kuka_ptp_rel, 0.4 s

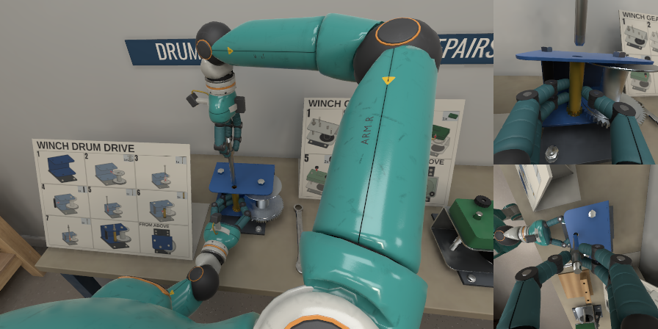R joints 121 60 -96 91 -65 84 -106, 504 -169 255, -1 0 -100, 92 -38 -1, 11, tips 0 -16 145, 12 12 146, -12 13 146. L joints 28 -7 -48 85 -71 -37 164, 496 -168 75, 93 -36 0, -36 -93 1, 14, tips 0 16 145, 12 -15 146, -12 -16 146. Torso joints 464. Base. Camera -11 -182 648, 75 -4 -66, -10 -99 -6

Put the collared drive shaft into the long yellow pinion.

R: PTP_REL {A1 -0.44, A2 -0.51, A3 -1.67, A4 0.49, A5 -0.33, A6 -2.23, A7 0.13}
R: GRIP(0.3)
L: GRIP(0.0)
